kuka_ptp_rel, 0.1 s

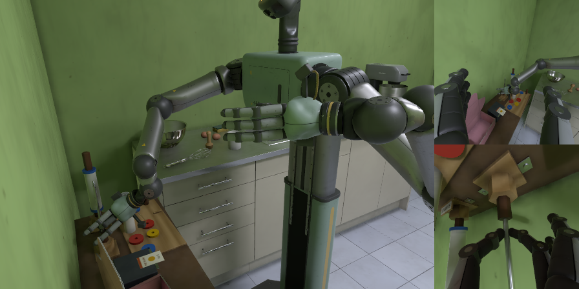R joints 75 18 -109 75 -66 -61 97, 686 -210 120, 66 -45 -60, 59 81 5, 3, tips 0 -11 144, 23 77 145, 0 9 146, -23 78 145. L joints -6 54 50 128 -64 38 167, 433 285 569, 46 -88 -7, -89 -46 0, 126, tips 0 76 145, 23 -74 147, 0 -74 147, -23 -74 147. Torso joints 874. Base. Camera 788 753 728, -48 -80 -35, -85 53 -4

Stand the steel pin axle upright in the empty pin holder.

R: PTP_REL {A1 -0.17, A2 -0.08, A3 -0.24, A4 -0.25, A5 0.56, A6 0.01, A7 -0.27}
R: GRIP(0.0)
